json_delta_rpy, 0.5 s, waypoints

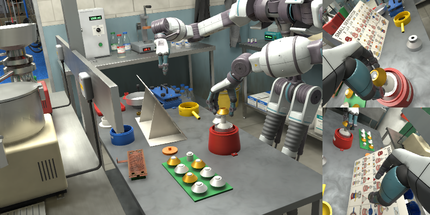R 571 -279 302, 0 0 -100, 50 86 0, 26, tips 22 26 153, 22 90 155, 9 54 92. L 505 180 185, 0 1 -100, -42 91 0, 55, tips 21 -20 153, 34 -95 154, 9 -95 154. Base. Camera 1265 1349 716, -35 -88 -34, -91 40 -9

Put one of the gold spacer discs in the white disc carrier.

{"right": {"position": {"x": -0.2, "y": 0.1, "z": -0.3}, "thumb": {"thumb_x": 0.0, "thumb_y": -0.1, "thumb_z": 0.0}, "index": {"index_x": -0.5, "index_y": 0.2, "index_z": 0.5}, "middle": {"middle_x": 0.0, "middle_y": 0.1, "middle_z": 0.2}}, "left": {"position": {"x": -0.2, "y": 0.7, "z": -26.1}, "rotation": {"roll": 0.0, "pitch": -0.1, "yaw": 0.0}, "grip": 0.34, "thumb": {"thumb_x": 0.1, "thumb_y": -2.0, "thumb_z": -0.2}, "index": {"index_x": -0.1, "index_y": 1.2, "index_z": -0.2}, "middle": {"middle_x": 0.0, "middle_y": 1.1, "middle_z": -0.2}}, "base": {"forward": -0.2, "left": -0.1, "turn_left": 0.0}}
